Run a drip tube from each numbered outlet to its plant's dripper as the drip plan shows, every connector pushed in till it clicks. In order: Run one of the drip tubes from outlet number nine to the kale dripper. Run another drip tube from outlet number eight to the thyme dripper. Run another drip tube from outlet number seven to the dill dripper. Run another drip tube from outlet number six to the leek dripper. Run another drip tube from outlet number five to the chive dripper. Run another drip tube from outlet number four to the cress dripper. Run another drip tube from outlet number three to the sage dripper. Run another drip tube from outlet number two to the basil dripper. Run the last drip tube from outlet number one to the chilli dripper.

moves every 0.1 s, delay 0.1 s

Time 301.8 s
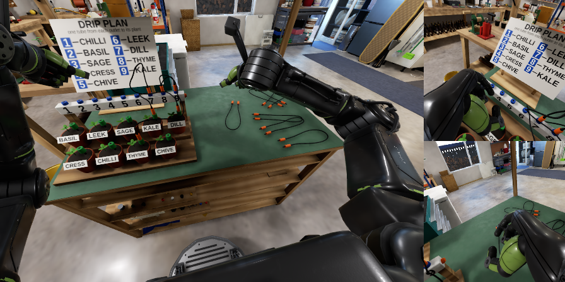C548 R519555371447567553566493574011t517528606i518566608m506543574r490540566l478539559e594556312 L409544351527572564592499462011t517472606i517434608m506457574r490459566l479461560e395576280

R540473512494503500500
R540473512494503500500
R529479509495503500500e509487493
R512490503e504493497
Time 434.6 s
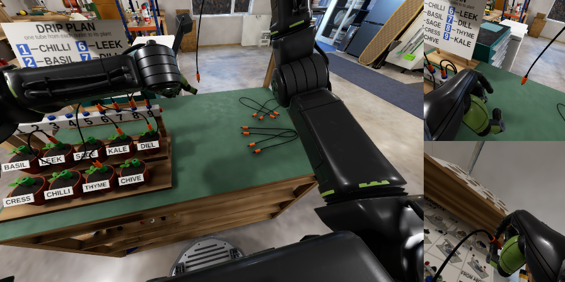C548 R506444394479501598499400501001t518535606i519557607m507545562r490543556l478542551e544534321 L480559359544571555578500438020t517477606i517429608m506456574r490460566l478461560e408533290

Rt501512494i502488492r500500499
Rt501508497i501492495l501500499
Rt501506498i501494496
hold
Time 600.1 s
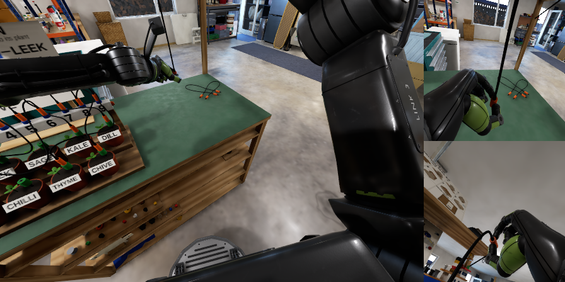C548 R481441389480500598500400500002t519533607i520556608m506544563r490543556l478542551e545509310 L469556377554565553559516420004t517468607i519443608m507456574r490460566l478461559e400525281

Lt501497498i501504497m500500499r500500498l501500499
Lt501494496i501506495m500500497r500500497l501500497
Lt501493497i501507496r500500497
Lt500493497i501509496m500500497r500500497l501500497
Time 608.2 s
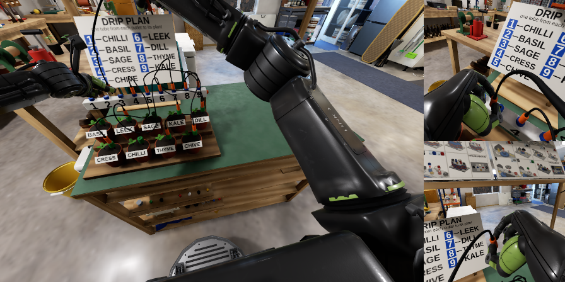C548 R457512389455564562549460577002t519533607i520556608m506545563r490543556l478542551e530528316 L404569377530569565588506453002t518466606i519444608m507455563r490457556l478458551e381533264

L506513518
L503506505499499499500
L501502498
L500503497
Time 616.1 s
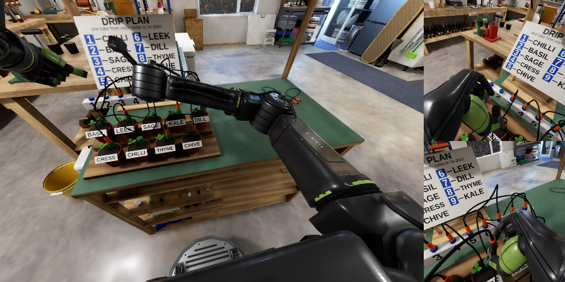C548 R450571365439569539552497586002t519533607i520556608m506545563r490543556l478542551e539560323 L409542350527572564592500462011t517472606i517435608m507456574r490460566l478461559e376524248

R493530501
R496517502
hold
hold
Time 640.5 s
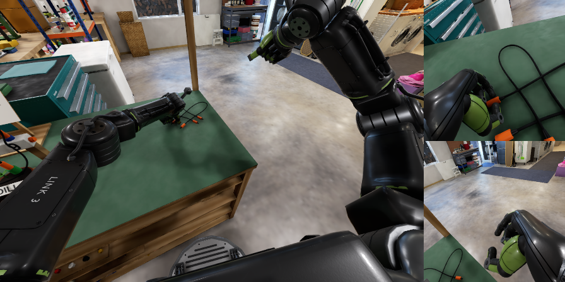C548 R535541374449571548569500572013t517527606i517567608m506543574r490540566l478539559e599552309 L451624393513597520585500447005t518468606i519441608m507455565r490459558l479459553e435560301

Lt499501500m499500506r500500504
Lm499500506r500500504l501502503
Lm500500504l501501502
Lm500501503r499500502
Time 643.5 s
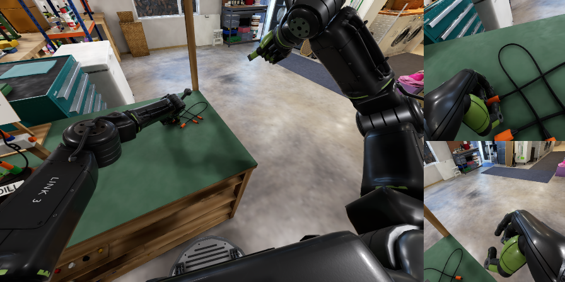C548 R535541374449571548569500572013t517527606i517567608m506543574r490540566l478539559e598552309 L451625394513597520585500447001t518466605i519443606m506457571r490460563l479461557e435561301

Li501507498m500500497l500500498
L500496499t501489495i502511495m500500497r500500497l500500498
L500489499t502486493i503513493m500500497l500499498
L500479500502500504500t501487494i502512493m500500497r500499497l500499498
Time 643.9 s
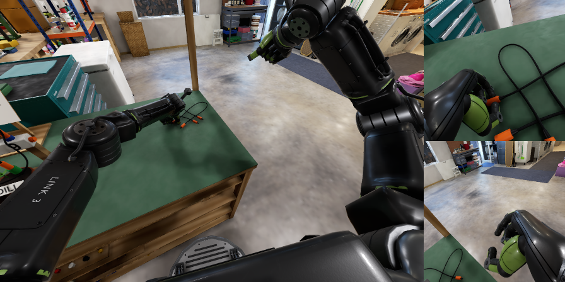C548 R535541374449571548569500572013t517527606i517567608m506543574r490540566l478539559e599552309 L451624394513597520585500447000t518465606i519443607m506457567r490460560l479461554e435561301

L501471502506499509500t501492496i502508496m500500497l500499498
L504469504509500513500t501494497i501507497m500499498r500499498l500499498e508494501
L504472505509500515500r500499499e511503500
L505475505510500516500t502492497i500508496m500499499r500499499l500499499e513507500
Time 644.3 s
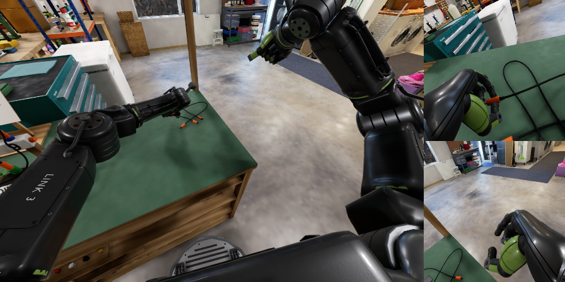C548 R535541374449571549569500572013t517527606i517567608m506543574r490540566l478539559e599552309 L451613396498596529584518448001t518465606i520443608m506456564r490459557l478459552e436557301

L505476505511501516500t501491496i501509495m500499499r500499499e512507501
L506474505511502516500t501489495i501511494r500499499e512506501
L506474505511502515500t501488494i502512493r500499499e511508500
L506474504511503515500t502486493i503513492e510508501
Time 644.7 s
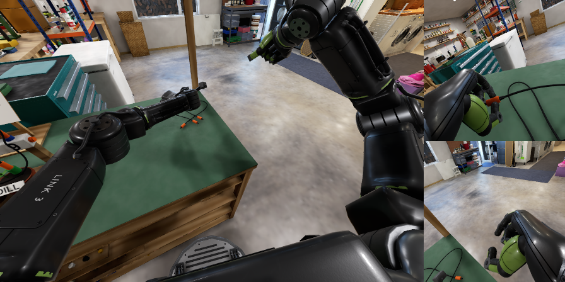C548 R535541374449571548569500572013t517527606i517567608m506543574r490540566l478539559e598552309 L454599399475585546574548452001t518465606i518443608m506455563r490458556l478458551e441559302

L507475504511503515500t502485492i503514491e509509499
L508473505512504515500e508508499
L508474504512504515500e508509499
L508473504512504514500e508508499
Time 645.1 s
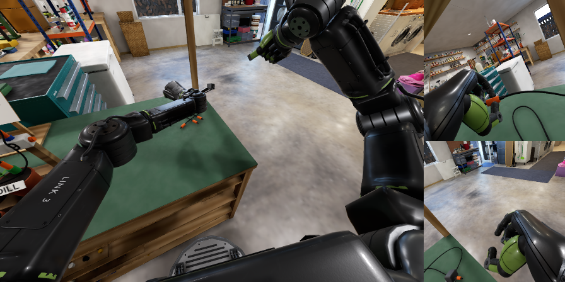C548 R535541374449571548569500572013t517527606i517567608m506543574r490540566l478539559e598552309 L456589402462571559560568458001t518465606i519443608m506455563r490457556l478458551e443562302

L508472504512505514500e506505500
L508471503511506514500e500503499
L509467502511508513500e496500501
L509462501511510511500e488496500
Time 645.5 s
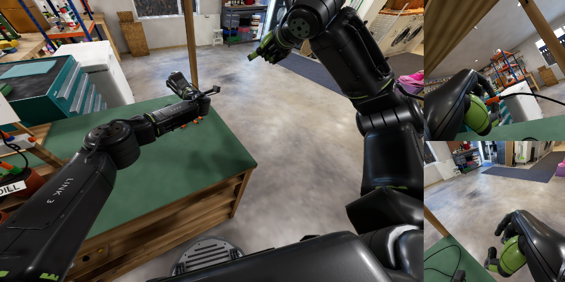C548 R535541374449571548569500572013t517527606i517567608m506543574r490540566l478539559e598552309 L460576405454551573540585466001t518465606i519444608m506455563r490457556l478458551e444564301

L510457499510513510500e479491499
L510454497508515508500e473485498
L510452496507517506500e474479499
L510453495506518504500e473477497
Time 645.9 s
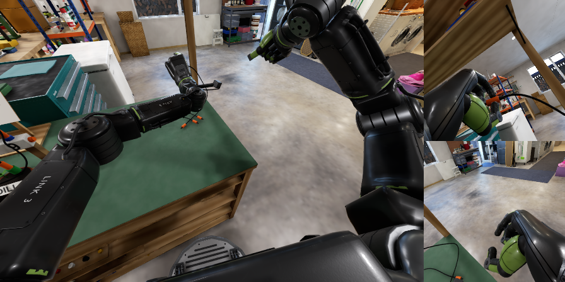C548 R535540374449571548569500572013t517527606i517567608m506543574r490540566l478539559e598552309 L466556405465534587522593472001t518465606i519444608m506455563r490457556l478458551e435559301

L510453494505518504500t502487493i502513492e475477495
L510456495504518504500t502488494i502512493e478479494
L510456495505518504500t502490495i501511494e481478493
L509456495505518504500t502488494i500512493
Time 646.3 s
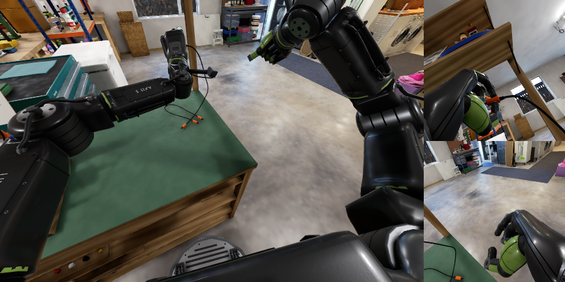C548 R535541374449571548569500572013t517527606i517567608m506543574r490540566l478539559e599552309 L472537404488526596508596475001t518465606i520444608m506455563r490457556l478458551e424549299

L509458495505518504500t503487493i502513492
L506469495504514503500t502485492i501515490
L502486497
Lt503487493i502512492
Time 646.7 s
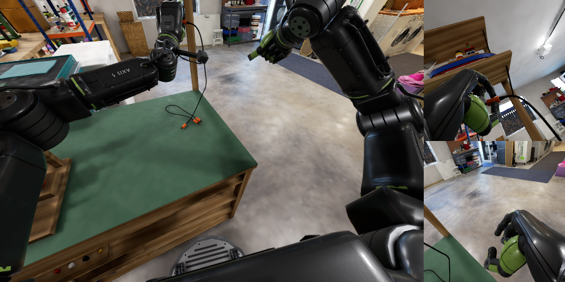C548 R535540374449571548569500572013t517527606i517567608m506543574r490540566l478539559e599552309 L476522403508520598498598480001t518465606i520444608m506455563r490457556l478458551e418542296

Lt502492496i500508495
Lt502494497i501506496
hold
hold
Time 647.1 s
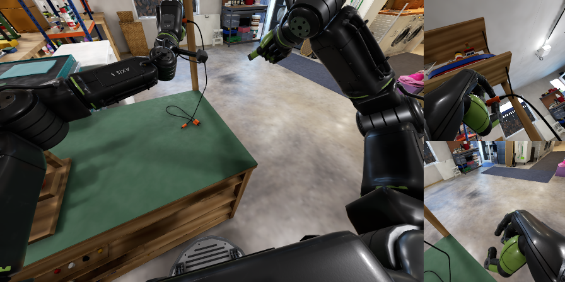C548 R535541374449571548569500572013t517527606i517567608m506543574r490540566l478539559e598552309 L476521403508520598498598480001t519466606i518443608m506455563r490457556l478458551e418542296

hold
L499493498
L499487498501500499500
L499481498503499499500e505491500
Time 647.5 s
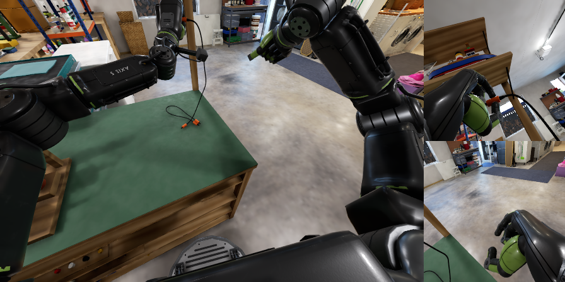C548 R535541374449571548569500572013t517527606i517567608m506543574r490540566l478539559e599552309 L476520403508520598498598480001t519466606i519443608m506455563r490457556l478458551e418541296

L499477498503499500500
L500469497503499500500
L500463497504499500500
L500456497506498499500e513483500
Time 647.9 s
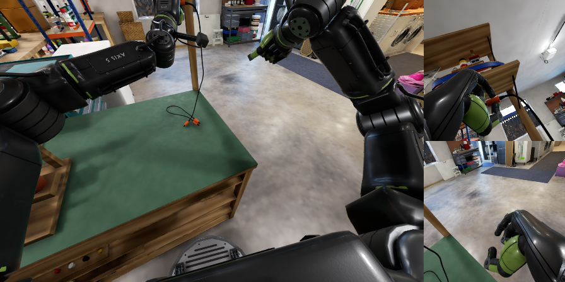C548 R535541374449571548569500572013t517527606i517567608m506543574r490540566l478539559e599552309 L476509403507515599499599485001t519466606i519443608m506455563r490457556l478458551e420537296

L500453497506498499500e515480499
L500451496506498500500e516481499
L500454497505498500500e517484499
L500471497503499499500e513490500
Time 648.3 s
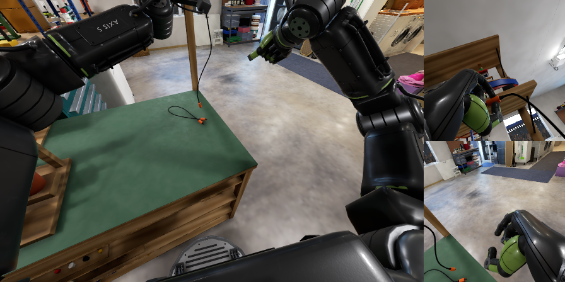C548 R535541374449571548569500572013t517527606i517567608m506543574r490540566l478539559e599552309 L476488402504507600500600493001t519466606i518443608m506455563r490457556l478458551e425529295

hold
L498499498501500500500
hold
hold
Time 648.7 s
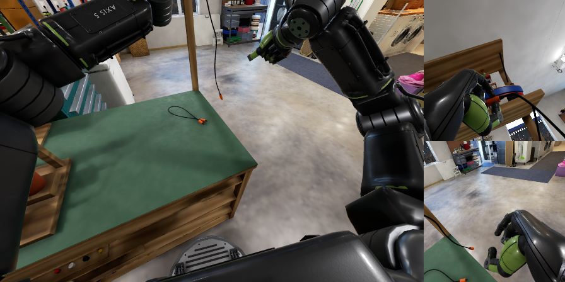C548 R535541374449571548569500572013t517527606i517567608m506543574r490540566l478539559e598552309 L476484402503505600500600495001t519466606i519443608m506455563r490457556l478458551e428526295

L499499498
hold
hold
hold
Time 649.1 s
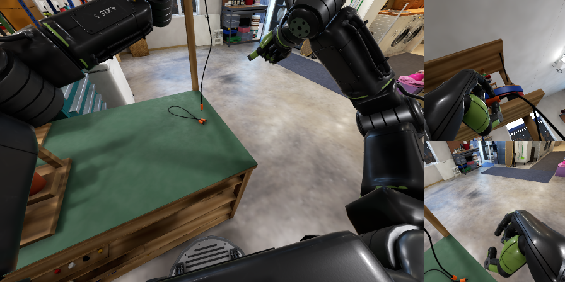C548 R535541374449571548569500572013t517527606i517567608m506543574r490540566l478539559e598552309 L476484402503505600500600495001t519466606i519443608m506455563r490457556l478458551e428526295

hold
hold
hold
hold
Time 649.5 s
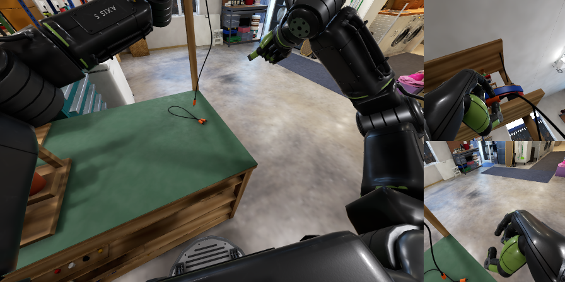C548 R535541374449571548569500572013t517527606i517567608m506543574r490540566l478539559e599552309 L476484402503505600500600495001t519466606i519443608m506455563r490457556l478458551e428526295

hold
hold
hold
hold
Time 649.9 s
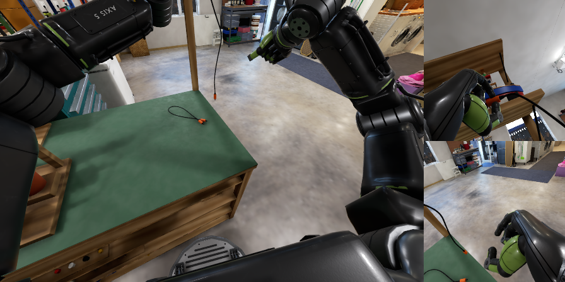C548 R535541374449571548569500572013t517527606i517567608m506543574r490540566l478539559e599552309 L476484402503505600500600495001t519466606i519443608m506455563r490457556l478458551e428526295

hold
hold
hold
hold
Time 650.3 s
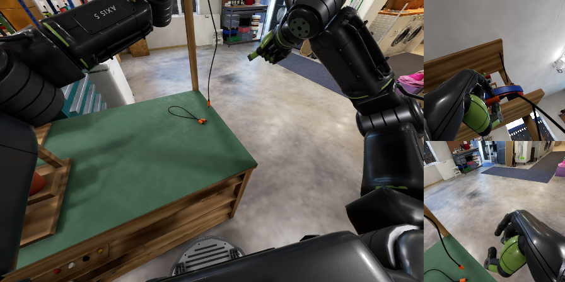C548 R535541374449571548569500572013t517527606i517567608m506543574r490540566l478539559e599552309 L476484402503505600500600495001t519466606i519443608m506455563r490457556l478458551e428526295

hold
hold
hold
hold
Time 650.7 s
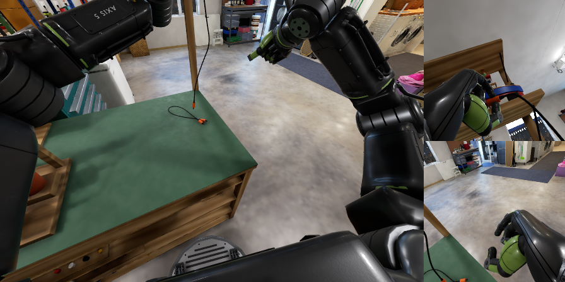C548 R535541374449571548569500572013t517527606i517567608m506543574r490540566l478539559e599552309 L476484402503505600500600495001t519466606i518443608m506455563r490457556l478458551e428526295

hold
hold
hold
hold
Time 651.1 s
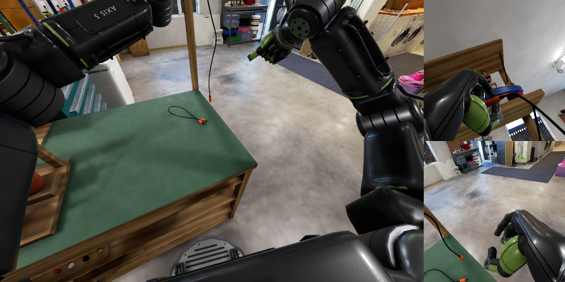C548 R535541374449571548569500572013t517527606i517567608m506543574r490540566l478539559e599552309 L476484402503505600500600495001t519466606i519443608m506455563r490457556l478458551e428526295

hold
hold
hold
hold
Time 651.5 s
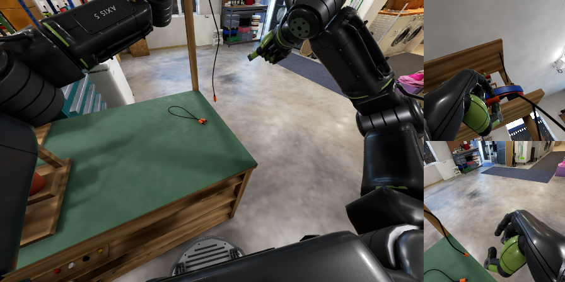C548 R535541374449571548569500572013t517527606i517567608m506543574r490540566l478539559e599552309 L476484402503505600500600495001t519466606i519443608m506455563r490457556l478458551e428526295

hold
Lt500494498i502507496
hold
hold
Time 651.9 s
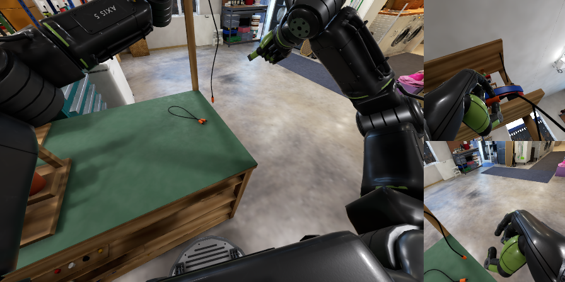C548 R535541374449571548569500572013t517527606i517567608m506543574r490540566l478539559e599552309 L476484402503505600500600495002t518466606i519443608m506455563r490457556l478458551e428526295

hold
hold
hold
hold
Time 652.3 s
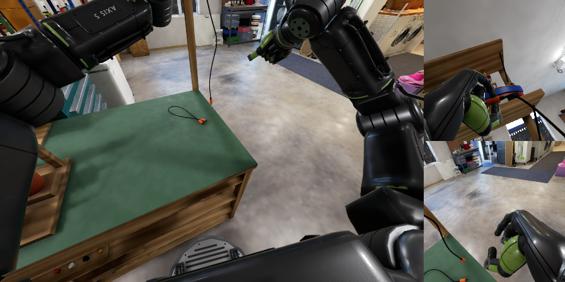C548 R535541374449571548569500572013t517527606i517567608m506543574r490540566l478539559e599552309 L476484402503505600500600495002t518466606i520443608m506455563r490457556l478458551e428526295

hold
hold
hold
hold
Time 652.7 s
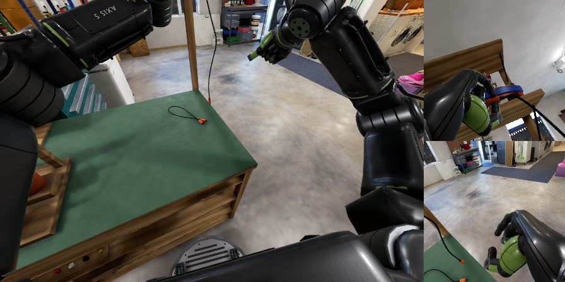C548 R535541374449571548569500572013t517527606i517567608m506543574r490540566l478539559e599552309 L476484402503505600500600495002t518466606i520443608m506455563r490457556l478458551e428526295

hold
hold
hold
hold
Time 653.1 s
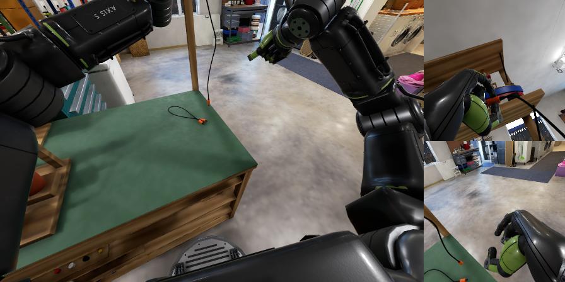C548 R535541374449571548569500572013t517527606i517567608m506543574r490540566l478539559e599552309 L476484402503505600500600495002t518466606i520443608m506455563r490457556l478458551e428526295

hold
Lt502493497i500507496
hold
hold
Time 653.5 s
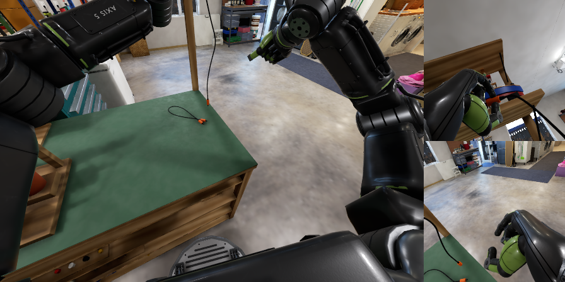C548 R535541374449571548569500572013t517527606i517567608m506543574r490540566l478539559e599552309 L476484402503505600500600495002t518466606i519443608m506455563r490457556l478458551e428526295

hold
hold
hold
hold
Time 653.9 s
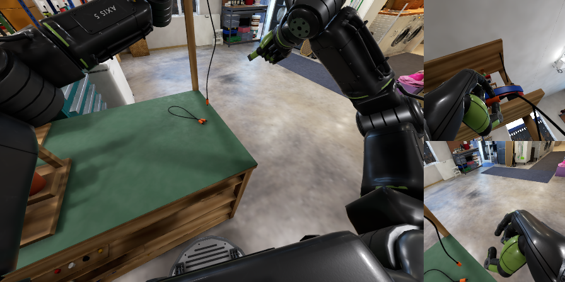C548 R535541374449571548569500572013t517527606i517567608m506543574r490540566l478539559e599552309 L476484402503505600500600495002t519466606i519443607m506455563r490457556l478458551e428526295

hold
hold
hold
hold
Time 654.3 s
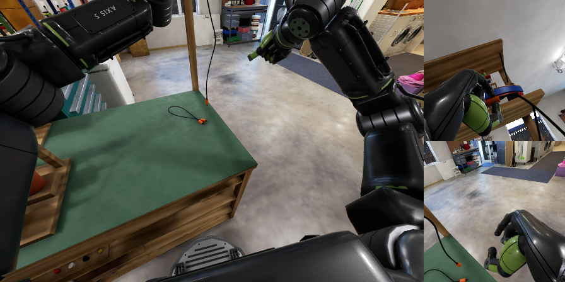C548 R535541374449571548569500572013t517527606i517567608m506543574r490540566l478539559e599552309 L476484402503505600500600495002t519466606i519443607m506455563r490457556l478458551e428526295

hold
hold
hold
hold
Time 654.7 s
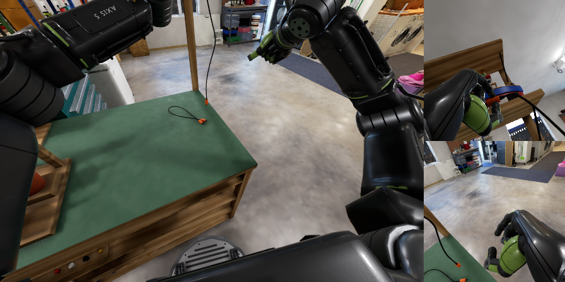C548 R535541374449571548569500572013t517527606i517567608m506543574r490540566l478539559e599552309 L476484402503505600500600495002t519466606i519443607m506455563r490457556l478458551e428526295

Rt499496500i499504500 L492490491
L485480483
L482476479501501500500t501492496
Ri500501500 L483476479t501493497i501507497
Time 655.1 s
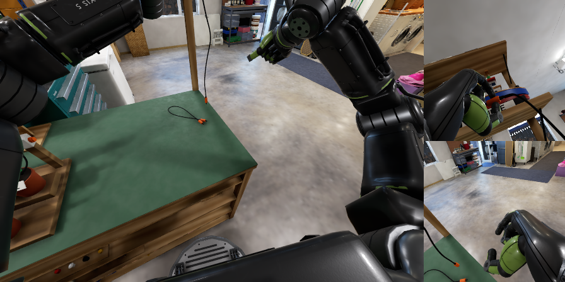C548 R535541374449571548569500572019t516523606i517571608m506543574r490540566l478539559e598552309 L472477397504504600500600496002t519466606i519443607m506455563r490457556l478458551e421523292

L483478481e485487488
L484477482501500500500e486487487
L484478482e486489488
R496500498 L483477481501501500500e485490488
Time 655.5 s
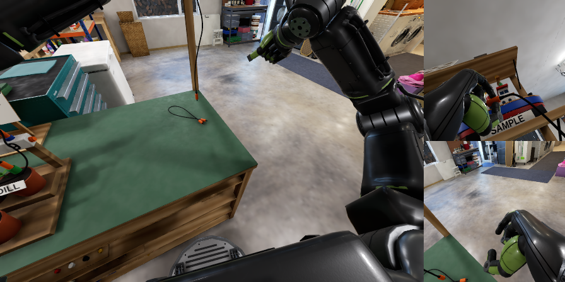C548 R535541374449571548569500572019t516523606i517571608m506543574r490540566l478539559e599552309 L466469390504503600500600497002t519466606i518443608m506455563r490457556l478458551e416519288

R479506491500497500500 L483477480e486490487
R461512485500494500500 L483477480e488490486
R453514483500493500500 L482478481501500500500e489490486
R452514482500493500500 L482477481
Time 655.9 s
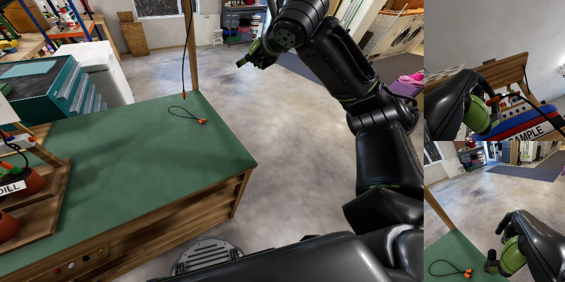C548 R524545371446571545565500576019t516523606i517571608m506543574r490540566l478539559e595553311 L459459383505502600500600498002t519466606i518443608m506455563r490457556l478458551e410514282

R452514482500493500500 L484477481501501500500
R453514482501493500500 L484477481
R453515483501493500500e470505512 L483478481
R453515482500493500500e469504511 L484477480501500500500
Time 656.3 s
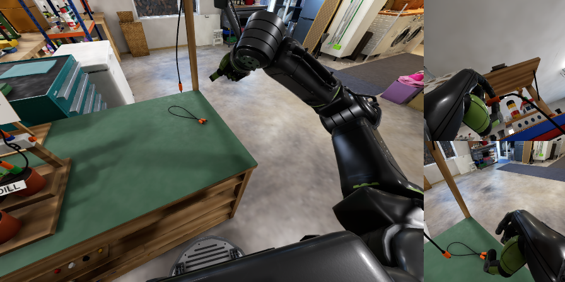C548 R503551363442571540556500583019t516523606i517571608m506543574r490540566l478539559e584556318 L452450375506501600500600499002t519466606i518443608m506455563r490457556l478458551e405510276

R453514482500493500500e467505510 L484477480
R457513484500493500500e469504507 L485479482501500500500
R473508490 L491487489e495493492
L498495496
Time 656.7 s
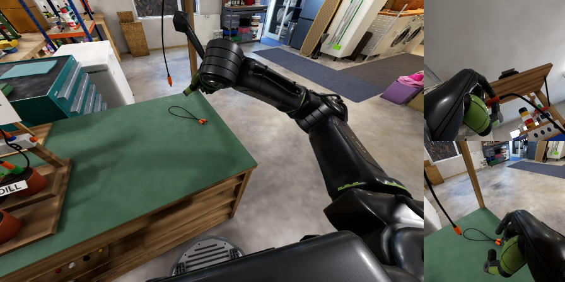C548 R484559357438571534548500588019t516523606i517571608m506543574r490540566l478539559e570559322 L445442368506500600500600500002t519466606i518443608m506455563r490457556l478458551e402507269

Lt501492497i502508495
Lt500493497i501507496
hold
hold
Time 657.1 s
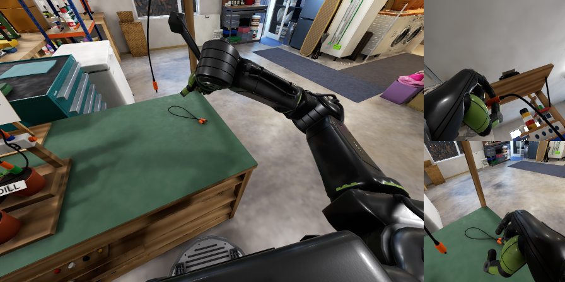C548 R483558357438571534548500588019t516523606i517571608m506543574r490540566l478539559e568559322 L445441368506500600500600500002t518466606i518444608m506455562r490457556l478458551e402505268

Lt501493497
hold
hold
hold
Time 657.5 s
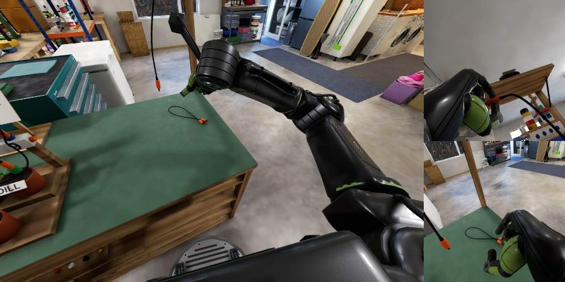C548 R483558357438571534548500588019t516523606i517571608m506543574r490540566l478539559e568559322 L445441368506500600500600500002t518466606i518444608m506455562r490457556l478458551e402505268

hold
L500499498
hold
hold
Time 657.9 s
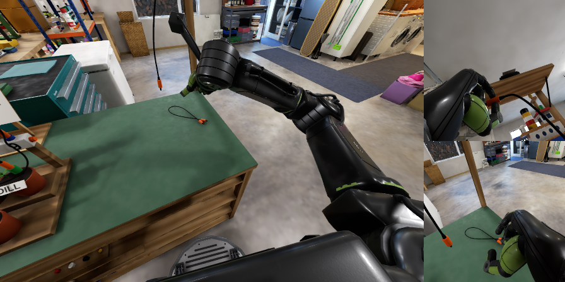C548 R483558357438571534548500588019t516523606i517571608m506543574r490540566l478539559e568559322 L445441368506500600500600500002t518466606i518444608m506455562r490457556l478458551e402505268

hold
hold
hold
hold
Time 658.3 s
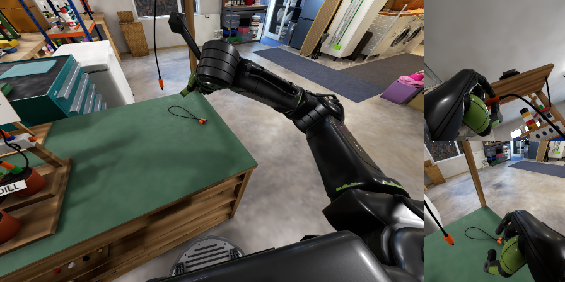C548 R483558357438571534548500588019t516523606i517571608m506543574r490540566l478539559e568559322 L445441368506500600500600500002t518466606i518444608m506455562r490457556l478458551e402505268

hold
hold
hold
hold
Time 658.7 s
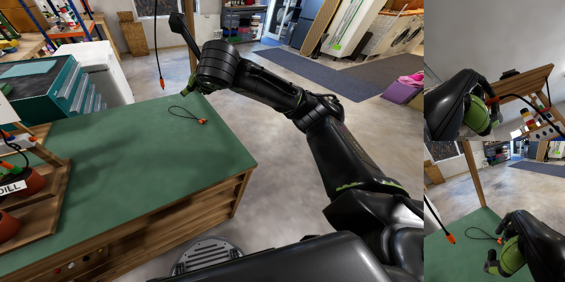C548 R483558357438571534548500588019t516523606i517571608m506543574r490540566l478539559e568559322 L445441368506500600500600500002t518466606i518444608m506455562r490457556l478458551e402505268

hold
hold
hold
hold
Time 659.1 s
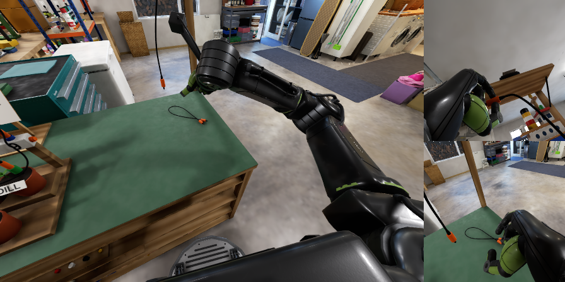C548 R483558357438571534548500588019t516523606i517571608m506543574r490540566l478539559e568559322 L445441368506500600500600500002t518466606i518444608m506455562r490457556l478458551e402505268

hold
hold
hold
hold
